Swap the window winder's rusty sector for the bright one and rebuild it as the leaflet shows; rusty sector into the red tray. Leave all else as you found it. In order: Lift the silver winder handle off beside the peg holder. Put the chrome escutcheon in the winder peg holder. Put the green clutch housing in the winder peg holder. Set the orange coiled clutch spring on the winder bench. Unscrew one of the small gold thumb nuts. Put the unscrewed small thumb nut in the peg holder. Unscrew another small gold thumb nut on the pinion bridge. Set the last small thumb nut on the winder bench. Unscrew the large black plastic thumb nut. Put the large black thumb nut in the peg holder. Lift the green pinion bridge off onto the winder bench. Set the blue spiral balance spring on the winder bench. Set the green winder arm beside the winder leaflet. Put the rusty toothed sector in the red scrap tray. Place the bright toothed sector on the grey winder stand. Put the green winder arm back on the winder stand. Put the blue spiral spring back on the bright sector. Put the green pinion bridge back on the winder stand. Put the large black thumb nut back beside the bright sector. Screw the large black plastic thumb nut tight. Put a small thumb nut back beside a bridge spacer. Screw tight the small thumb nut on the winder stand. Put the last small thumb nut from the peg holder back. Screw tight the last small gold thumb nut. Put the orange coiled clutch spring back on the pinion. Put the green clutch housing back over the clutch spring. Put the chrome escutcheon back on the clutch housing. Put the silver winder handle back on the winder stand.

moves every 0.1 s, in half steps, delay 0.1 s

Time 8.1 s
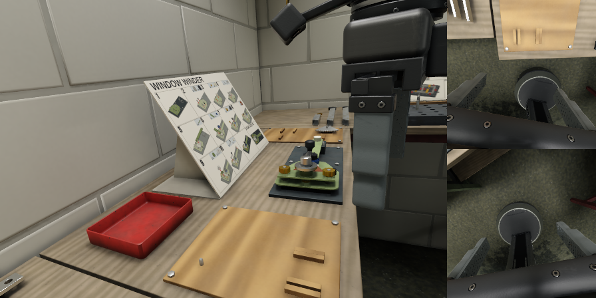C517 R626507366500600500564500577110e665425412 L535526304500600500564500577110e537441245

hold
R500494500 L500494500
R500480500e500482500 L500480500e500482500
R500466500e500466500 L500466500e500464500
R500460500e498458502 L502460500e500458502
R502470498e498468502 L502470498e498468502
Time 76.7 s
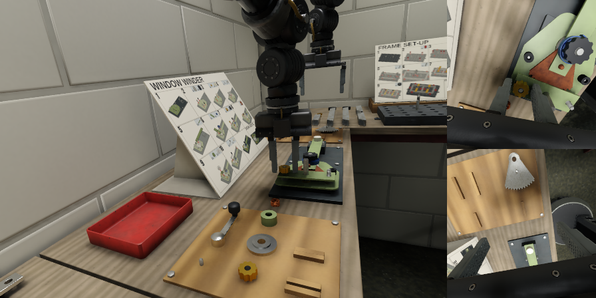C517 R580525462500600500591500458110e636435474 L529555378500600500593500463032e498458335

L500500500500618500500
L500498498500618500500e509478506
L500500498500618500500
L500498500500618498500
L500500500500616498500e511480507
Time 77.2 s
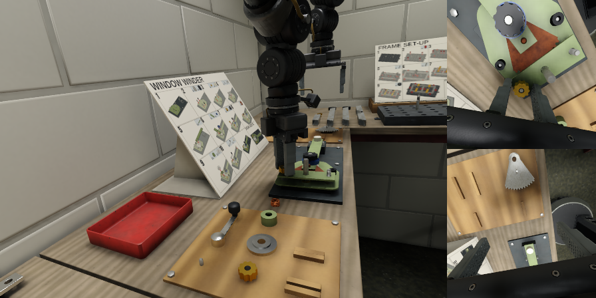C517 R580525462500600500591500458110e636435474 L529554378499600500514500401032e499453336

L498500500500616500500
L500500500500618500500
L502498500500618500500
L500498500500618500500e511480507
L500500500500616498500
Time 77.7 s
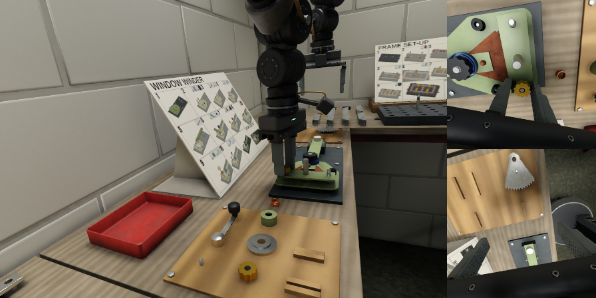C517 R580525462500600500591500458110e636435474 L529554378500600500421500438032e502448338

L500500498500618498500e515476507
L500500500500616500500
L500498500500618500500e503494503
L500500500500618500500
L498500498500616500500e500498500
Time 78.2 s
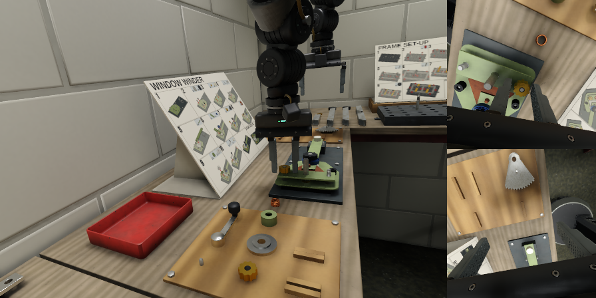C517 R580525462500600500591500458110e636435474 L529554379500600500407500537032e505443339

L498500498500618500500e497504497
L500498500500616498500
L500500500500610500500
L500500500500570500500
L502500500500528500500
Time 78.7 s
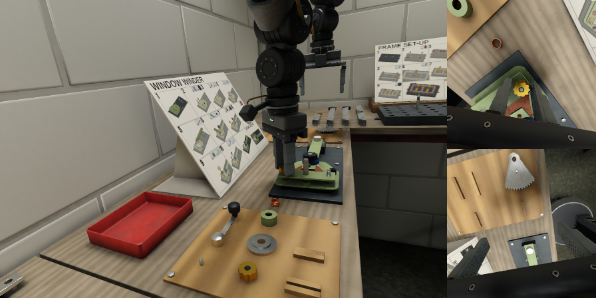C517 R580525462500600500591500458110e636435474 L528554378500600500483500599032e505443339

hold
L500500498500500500500
hold
L500500500500500500468
hold
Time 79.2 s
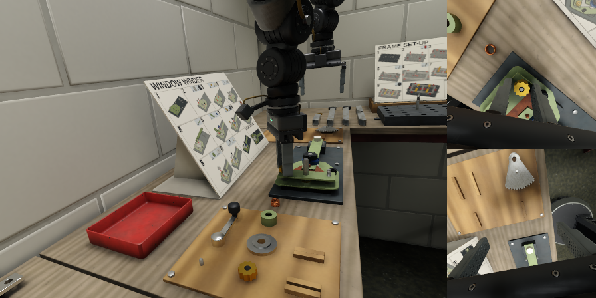C517 R580525462500600500591500458110e636435474 L529554378500600500496500600032e505442340

hold
hold
hold
hold
L500500500500476500500
L500500500500432500500
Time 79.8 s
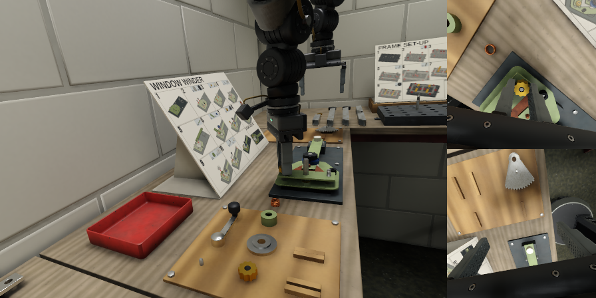C517 R580525462500600500591500458110e636435474 L529554378500600500495500600022e505442340

L500500500500398500500
L500500500500384500500e489516493
L500500500500384500500
L500500500500384500500
L500500500500384500500
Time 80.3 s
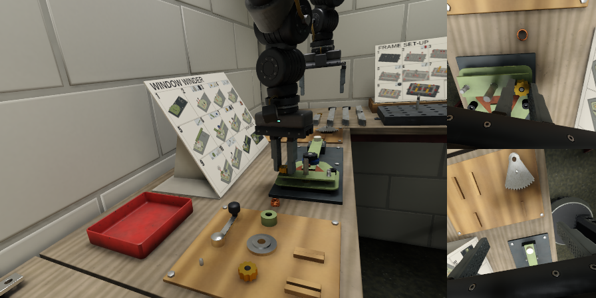C517 R580525462500600500591500458110e636435474 L529554378500600500418500557022e503446338

L500500498500384500500
L500500498500382500500e491518494
L500500498500382500500
L500500498500384500500
L500500498500384500500
